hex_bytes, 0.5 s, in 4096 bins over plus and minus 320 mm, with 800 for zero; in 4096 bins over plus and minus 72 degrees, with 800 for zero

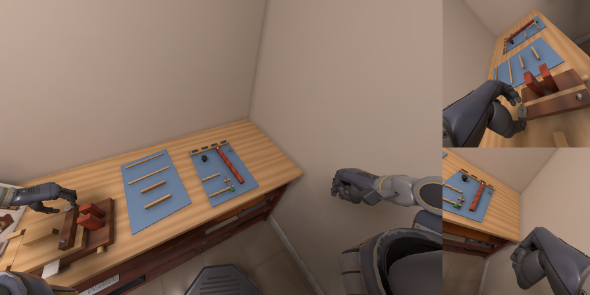R 365 440 224, 0 100 -1, -9 1 100, 0, tips 21 44 80, 17 48 124, 6 44 75, -10 40 66, -22 38 59. L -605 565 236, 1 100 1, -75 1 -67, 33, tips 15 -22 124, 24 -71 126, 7 -71 126, -10 -40 66, -22 -39 59. Base. Camera 702, 0 72 70, 100 0 0

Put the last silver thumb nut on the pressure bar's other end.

800800800800800800FFF800800800800800800800800800800800800800800800807800787800800800A6D800800800800800800800800800800800800800800800800800800
